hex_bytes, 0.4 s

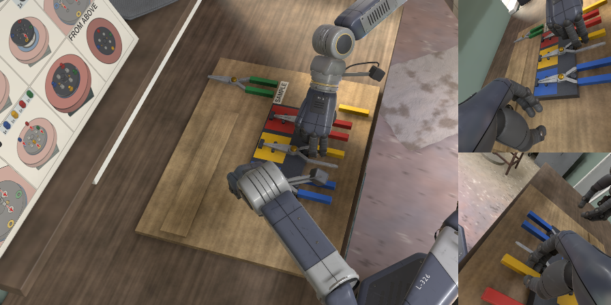R 151 1046 872, 1 100 0, -34 0 -94, 9, tips 16 34 125, 24 58 126, 6 58 125, -10 43 56, -22 42 51. L 11 993 689, 1 100 0, 20 0 -98, 21, tips 15 -29 124, 24 -64 125, 6 -65 126, -10 -41 66, -21 -39 60. Base. Camera 1094, -4 77 64, 100 5 0

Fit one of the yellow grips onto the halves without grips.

800800800800800800E497E471584281787C82880D86C826800800800800800800800800800800800800C8B800800800800800800800800800800800800800800800800800800
